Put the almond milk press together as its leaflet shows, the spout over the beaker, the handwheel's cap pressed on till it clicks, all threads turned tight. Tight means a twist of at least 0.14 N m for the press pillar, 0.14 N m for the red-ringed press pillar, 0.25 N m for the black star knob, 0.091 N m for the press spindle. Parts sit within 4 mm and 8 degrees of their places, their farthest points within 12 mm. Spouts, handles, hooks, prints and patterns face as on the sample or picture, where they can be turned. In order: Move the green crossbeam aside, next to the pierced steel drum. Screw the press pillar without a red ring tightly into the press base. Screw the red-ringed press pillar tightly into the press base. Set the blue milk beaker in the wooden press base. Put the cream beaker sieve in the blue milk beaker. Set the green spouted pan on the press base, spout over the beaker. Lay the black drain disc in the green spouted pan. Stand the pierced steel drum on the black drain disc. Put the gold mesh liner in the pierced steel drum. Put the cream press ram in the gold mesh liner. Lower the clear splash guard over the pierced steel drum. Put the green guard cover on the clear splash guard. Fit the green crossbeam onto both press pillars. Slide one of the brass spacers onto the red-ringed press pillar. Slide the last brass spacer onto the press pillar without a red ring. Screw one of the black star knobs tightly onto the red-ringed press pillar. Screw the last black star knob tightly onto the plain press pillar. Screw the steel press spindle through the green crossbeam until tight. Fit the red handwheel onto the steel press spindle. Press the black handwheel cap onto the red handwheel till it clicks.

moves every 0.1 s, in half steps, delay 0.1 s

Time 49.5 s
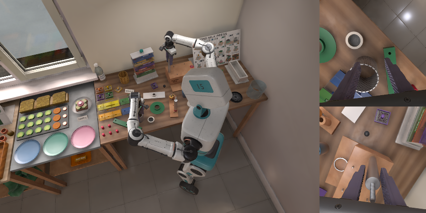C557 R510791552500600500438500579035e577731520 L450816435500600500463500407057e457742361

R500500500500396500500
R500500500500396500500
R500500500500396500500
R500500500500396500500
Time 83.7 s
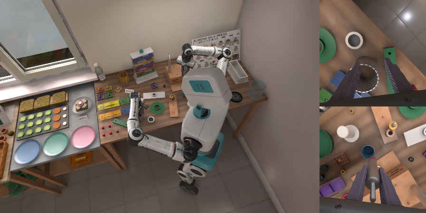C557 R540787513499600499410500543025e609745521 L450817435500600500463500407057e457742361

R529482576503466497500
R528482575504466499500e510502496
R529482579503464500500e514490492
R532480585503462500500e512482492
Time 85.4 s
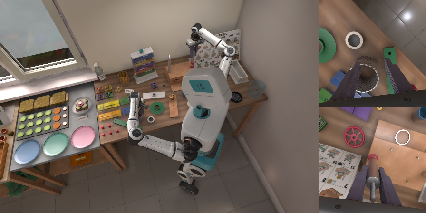C557 R561787566500600500408500460025e614739517 L450817435500600500463500407057e457742361

R500500500500490500500
R500502500500482500500
R500502500500478500500
R500502500500476500500
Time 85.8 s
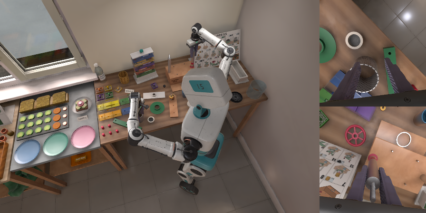C557 R561787566500600500413500451025e614739517 L450817435500600500463500407057e457742361

R500502500500476500500
R499504499500478500500
R499506499500486500500
R500508500
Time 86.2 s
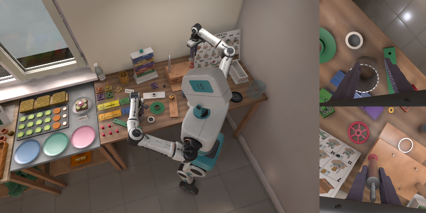C557 R561788566500600500422500437025e614740517 L450817435500600500463500407057e457742361

R500508500
R501508499
R501508499
R500508500
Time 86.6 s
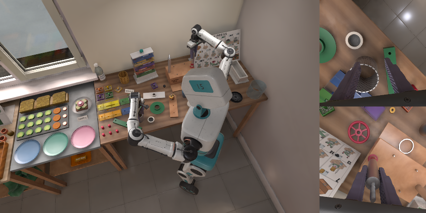C557 R561790566500600500423500437026e615742518 L450817435500600500463500407057e457742361

hold
R500506500
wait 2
R500504500500544500500
R500504500500588500500
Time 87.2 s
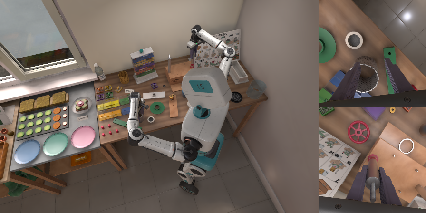C557 R561790566500600500423500437025e615742518 L450817435500600500463500407057e457742361

R501504499500604500500
R501502499500604500500
R501502499500604500500e500500500
R501502499500604500500
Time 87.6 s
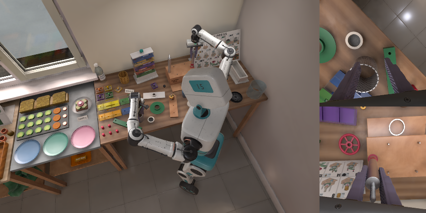C557 R561790566500600500401500512025e615740517 L450817435500600500463500407057e457742361

R501502499500604500500
R501500499500604500500
R500500500500604500500
R499500499500604500500
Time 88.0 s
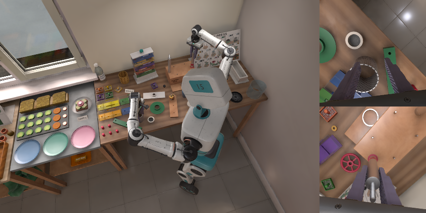C557 R561791566500600500431500572025e615739517 L450817435500600500463500407057e457742361

R500500500500604500500
R500500500500604500500e503498497
R500500500500604500500
R500500500500604500500
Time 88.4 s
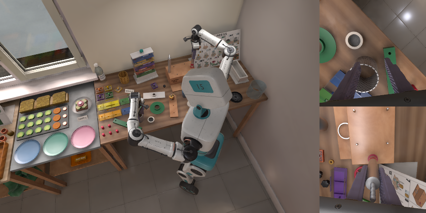C557 R561791566500600500502500600025e615737516 L450816435500600500463500407057e457742361

R500500500500604500500
R500500500500604500500
R500500500500604500500
R500500500500604500500
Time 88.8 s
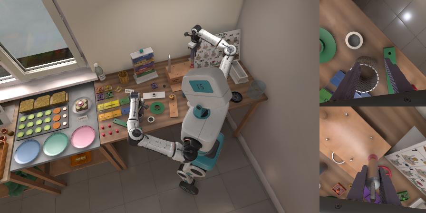C557 R561791566500600500572500569025e615734515 L450817435500600500463500407057e457742361

R500500500500602500500
R500500500500602500500
R500500500500604500500
R500500500500604500500
